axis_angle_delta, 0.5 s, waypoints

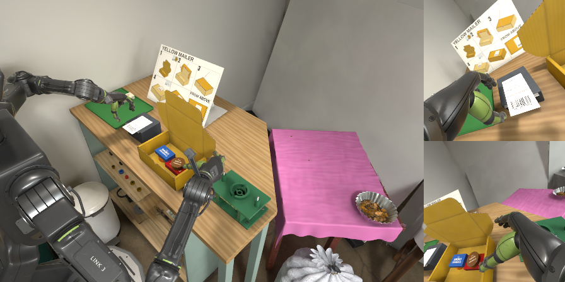R 492 -275 180, 24 83 -51, 96 -28 0, 96, tips 15 -12 123, 21 106 124, 4 106 125, -13 107 122, -28 104 102. L 496 216 128, 15 -3 -99, -98 -16 -14, 67, tips 15 -6 124, 23 -87 125, 6 -88 126, -10 -40 66, -21 -40 59. Base. Camera 20 -778 883, 54 52 -67, 69 -72 0

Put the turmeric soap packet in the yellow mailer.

right position: 0.0 0.0 0.0
left position: 5.8 11.3 -0.1; rotation: -0.22 -0.08 0.97 32.2; gripper: 6.7; thumb: 0.0 0.0 0.0; index: 0.0 0.0 0.0; middle: 0.0 -0.1 0.0; ring: 0.0 0.0 0.0; little: 0.0 0.0 0.0
base: 0.0 0.0 0.0
